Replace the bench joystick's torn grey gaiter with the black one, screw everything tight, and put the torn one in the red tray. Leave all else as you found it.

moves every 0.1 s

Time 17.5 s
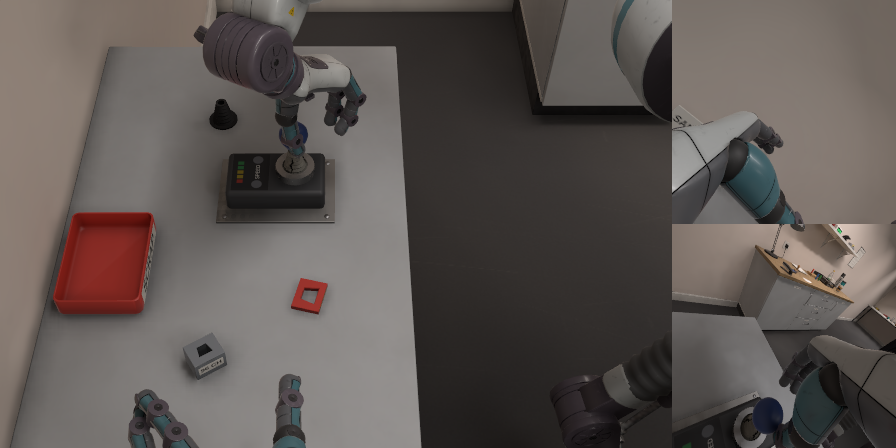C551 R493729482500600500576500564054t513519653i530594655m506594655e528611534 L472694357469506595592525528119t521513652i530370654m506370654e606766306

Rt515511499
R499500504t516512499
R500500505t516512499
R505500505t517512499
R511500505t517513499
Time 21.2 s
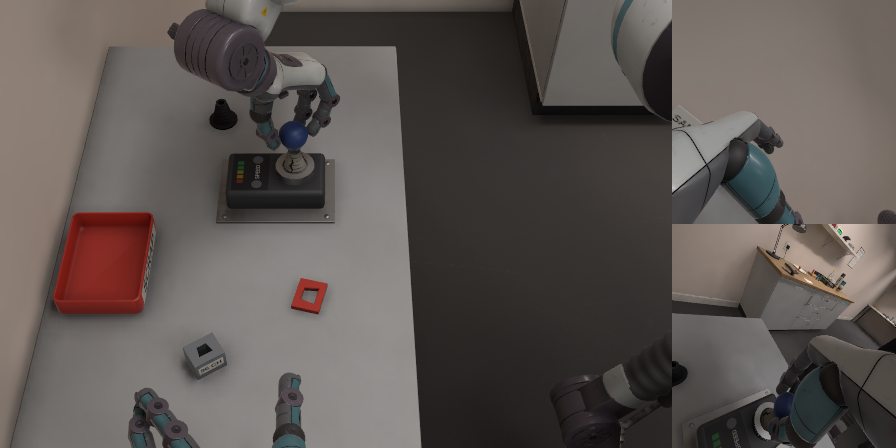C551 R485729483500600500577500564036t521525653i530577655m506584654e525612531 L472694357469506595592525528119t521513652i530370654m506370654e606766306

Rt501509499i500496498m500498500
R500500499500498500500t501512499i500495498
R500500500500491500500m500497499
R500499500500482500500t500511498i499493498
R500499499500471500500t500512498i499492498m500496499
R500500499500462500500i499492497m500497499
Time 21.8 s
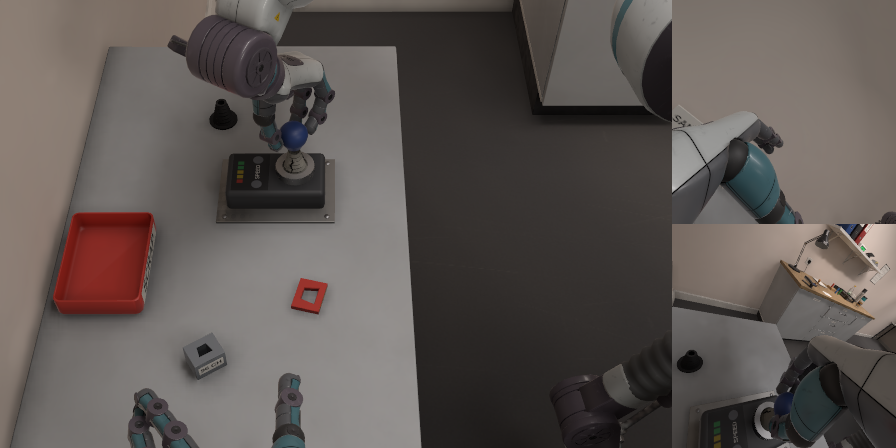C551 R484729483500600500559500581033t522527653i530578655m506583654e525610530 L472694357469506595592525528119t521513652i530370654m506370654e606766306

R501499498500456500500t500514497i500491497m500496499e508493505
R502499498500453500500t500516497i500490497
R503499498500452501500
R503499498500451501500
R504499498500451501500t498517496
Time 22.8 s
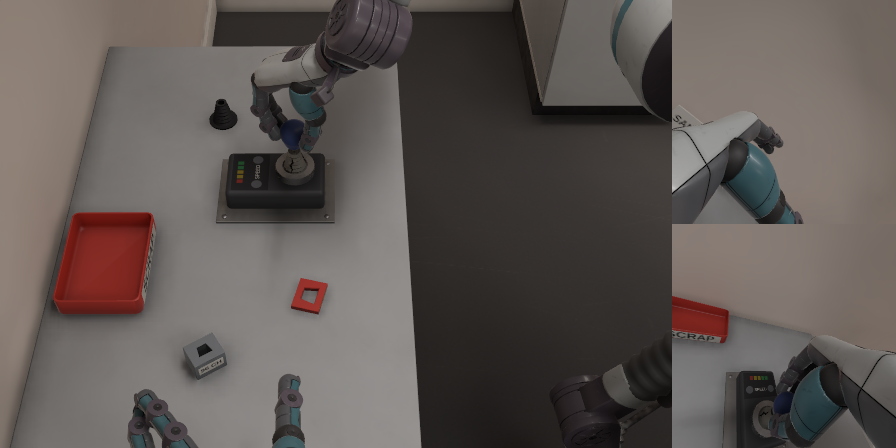C551 R484728482501600500413500550032t523529653i531578654m506584654e553611554 L472694357469506595592525528119t521513652i530370654m506370654e606766306

R504499500499467501500
R503499500500476500500
R502499501500488500500
R502499501499496500500t499514497m500494498
hold
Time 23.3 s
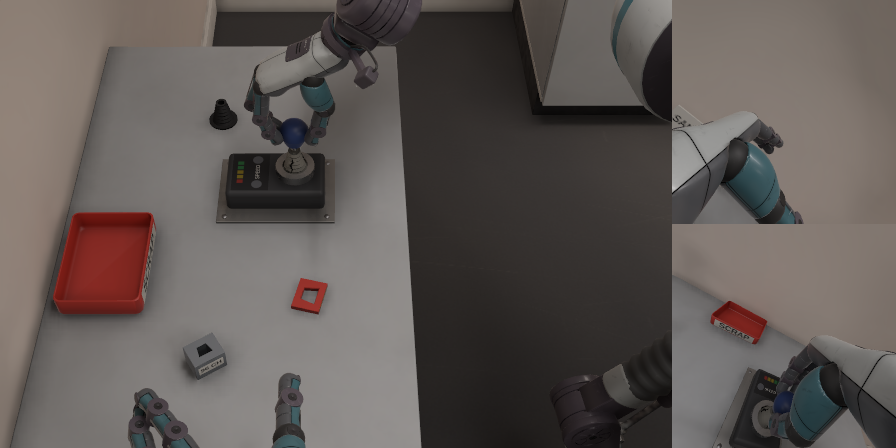C551 R485728482500600500401500516032t524530653i531579654m506584655e565614562 L472694357469506595592525528119t521513652i530370654m506370654e606766306

hold
R501500500500500500500
hold
hold
hold
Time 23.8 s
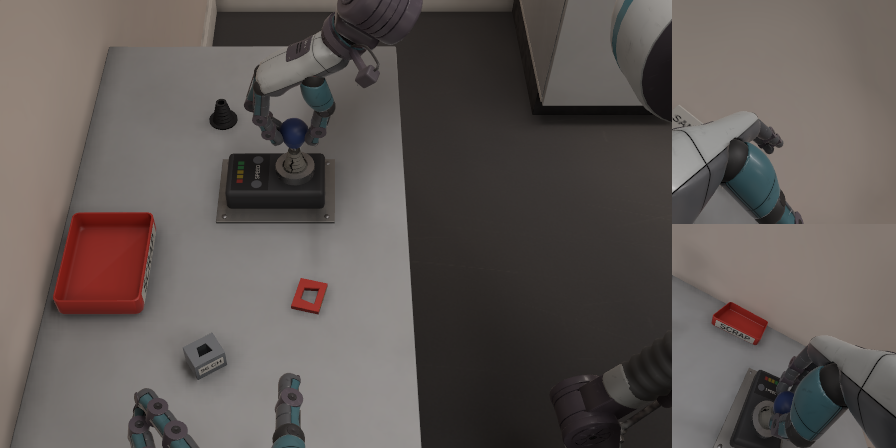C551 R485728482499600500401499516032t523529653i530579654m505584654e566615562 L472694357469506595592525528119t521513652i530370654m506370654e606766306

R500500500500500500500
hold
hold
hold
R500500500
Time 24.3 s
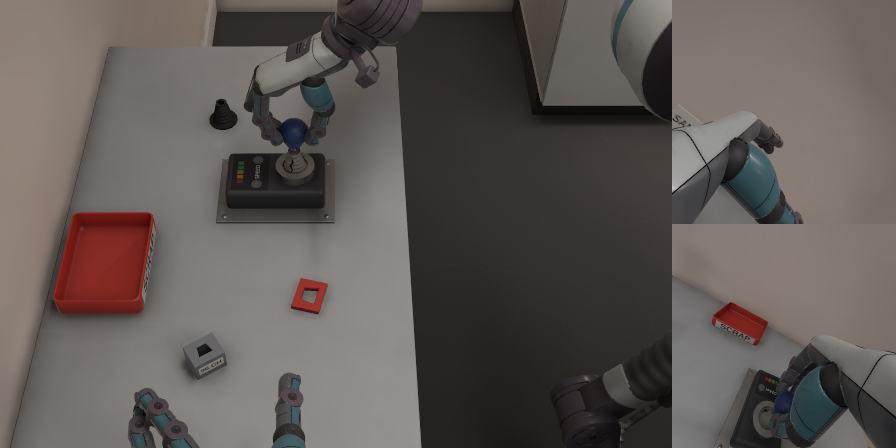C551 R484728482499600500401499516032t523529653i530578654m505584654e566615562 L472694357469506595592525528119t521513652i530370654m506370654e606766306

hold
Rt502514497
hold
hold
Rt500507499i499494499m500497499
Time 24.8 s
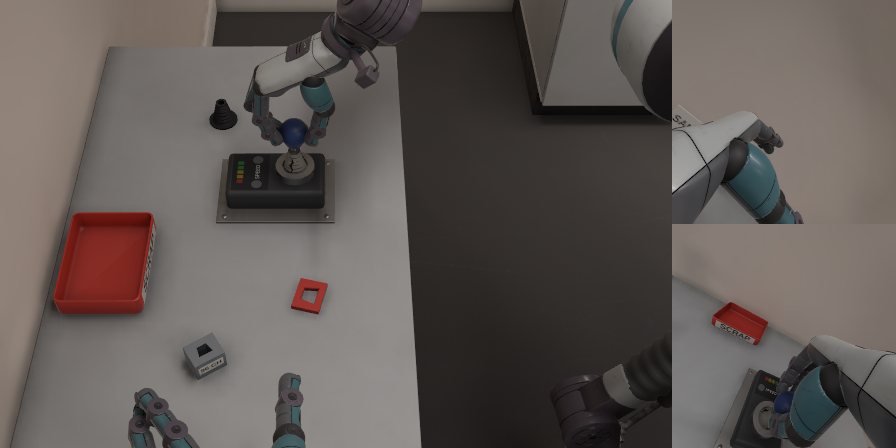C551 R484728482499600500401499516032t523529653i530578654m505584654e565615562 L472694357469506595592525528119t521513652i530370654m506370654e606766306

Rt499500500i500499500m500501500
Rt499500500i500501500
Rt499500500m500501500
Rt500499500i500501500m500501500
Ri500501500m500501500
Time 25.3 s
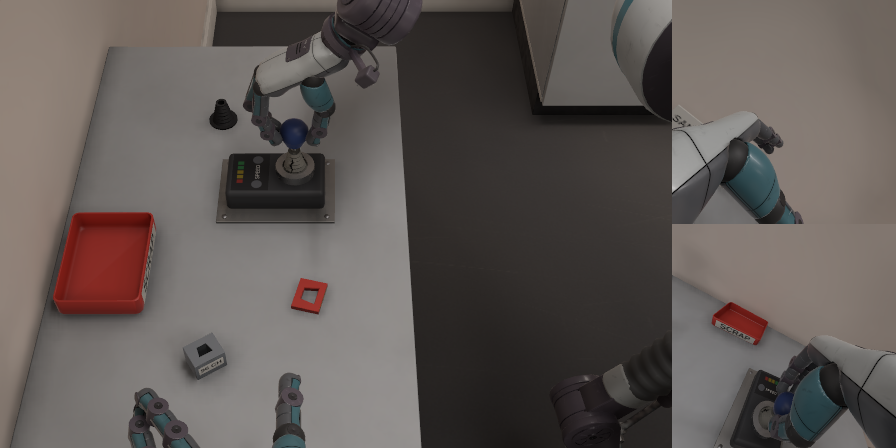C551 R484728482499600500401499516036t523527653i530580655m505586655e565615562 L472694357469506595592525528119t521513652i530370654m506370654e606766306

Rt500495500i500506500m500505500
Rt499492500i500515500m500508500
Rt499494500i500513500m501507500
hold
Rt500501500i499502500
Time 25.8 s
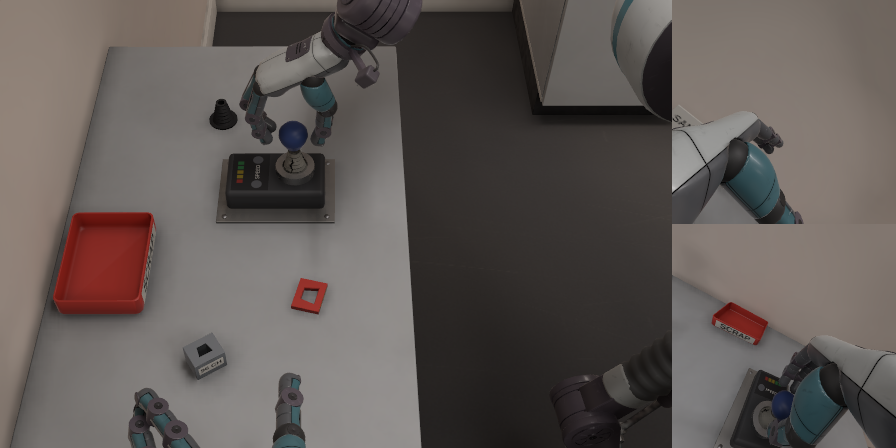C551 R484728482499600500401499516053t522520653i530594655m506594655e565615562 L472694357469506595592525528119t521513652i530370654m506370654e606766306

hold
R501501501500505500500
R501501503500513499500
R501502503500523499500
R499501502500532500500e464492478
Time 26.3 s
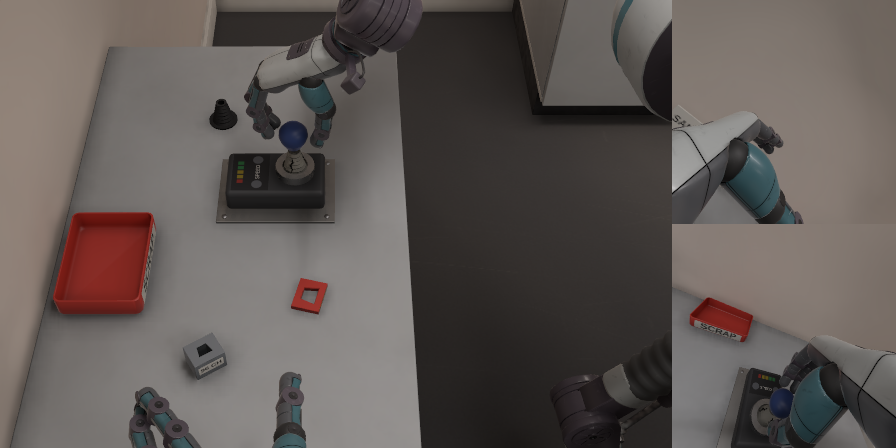C551 R485728483500600499408500538052t522522653i530594655m506594655e562616560 L472694357469506595592525528119t521513652i530370654m506370654e606766306

R499501500501539500500
R498500500501544499500
R498500500501547499500
R497500501501548499500
R498500501501548499500
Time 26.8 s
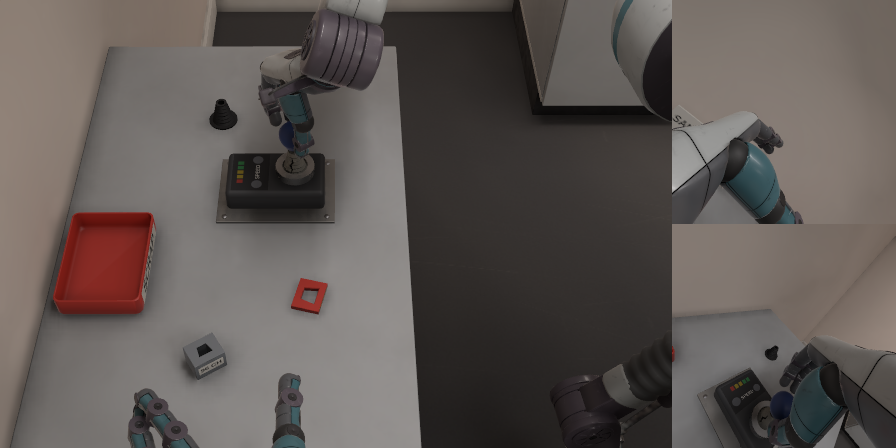C551 R484729483499600499464501593052t522522653i530594655m506594655e539609543 L472694357469506595592525528119t521513652i530370654m506370654e606766306

R498500501501548499500
R498500501501547499500
R498500501501544499500
R499500502501539499500
R499500501500530499500
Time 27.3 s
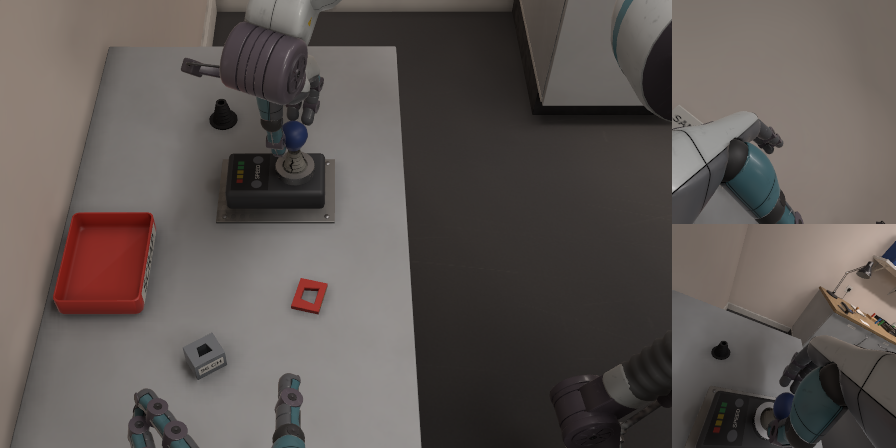C551 R484728483499600500539500592052t522522653i530594655m506594655e527610532 L472694357469506595592525528119t521513652i530370654m506370654e606766306

R500501501500520499500
R499500501500509499500
hold
hold
R501500499500500500500
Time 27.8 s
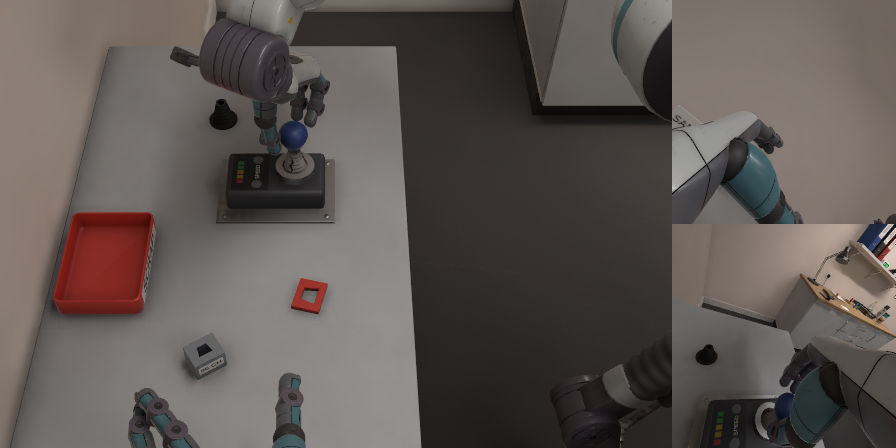C551 R483728483500600500550500586052t522522653i530594655m506594655e526610531 L472694357469506595592525528119t521513652i530370654m506370654e606766306

hold
R500500500
Rt499503500i500497500m500497500
Rt499505500i500495500m500495500
Ri500495500m500495500
Rt500504500i500495500m500495500
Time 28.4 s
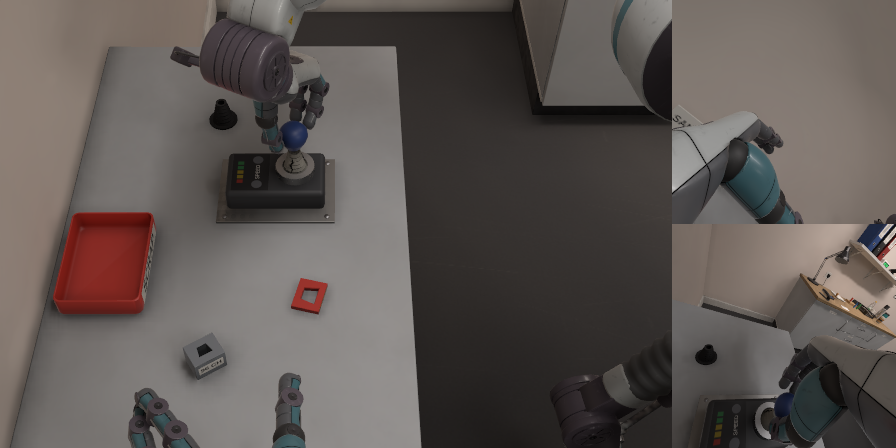C551 R484728483500600500550500586044t521525653i529590655m506590655e526610531 L472694357469506595592525528119t521513652i530370654m506370654e606766306

Rt500504500i500495500m500495500
Rt500504500i500495500m500495500
Rt500499500i500495500m500495500
Ri500495500m500499500
Ri500495500
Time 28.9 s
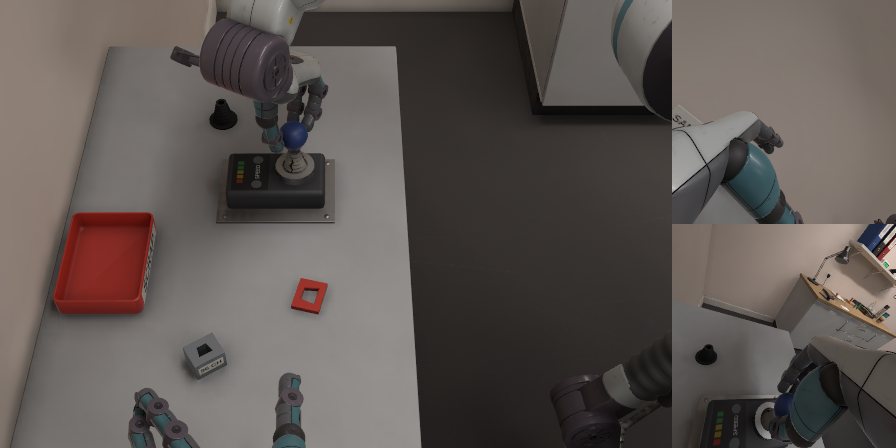C551 R484728483500600500550500586037t521526653i529582655m506585655e526610531 L472694357469506595592525528119t521513652i530370654m506370654e606766306

Ri500495500
Ri500495500
Rt500502500i500499500m500499500
Rt500507499i500497499m500497499
Rt501510499i500495498
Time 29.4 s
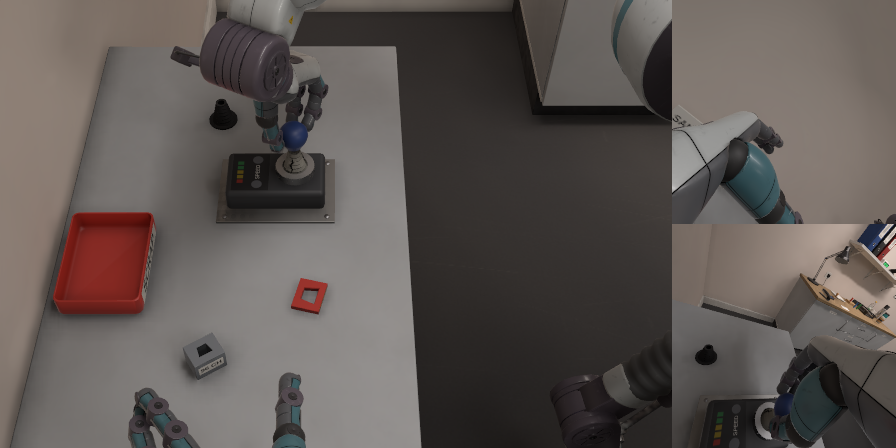C551 R484728483500600500550500586034t521527653i530579655m506584655e526610531 L472694357469506595592525528119t521513652i530370654m506370654e606766306

R500500500500496500500i500494498m500497499
R500500499500489500500t501511498i500493498m500496499
R501500499500479500500t501512498i500493498e505499505
R501500499500468500500m500495499
R501500499500460500500t500514497i500490497m500494498
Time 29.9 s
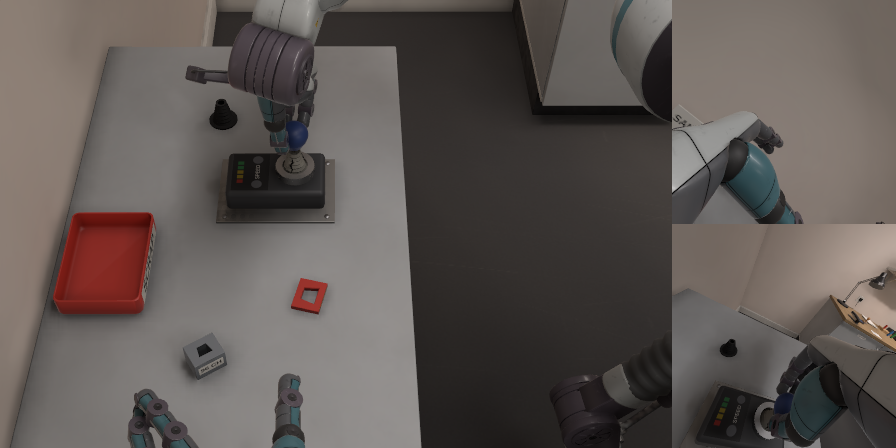C551 R483728483500600500516500599032t523528653i530578654m506583655e527610533 L472694357469506595592525528119t521513652i530370654m506370654e606766306

R502500498500456500500t499516496i500489497m500493498
R504500498500453501500t499518496
R504500499500452501500t499519496i499489497
R505499500499452500500e540508539
R505499501499453500500e547517545
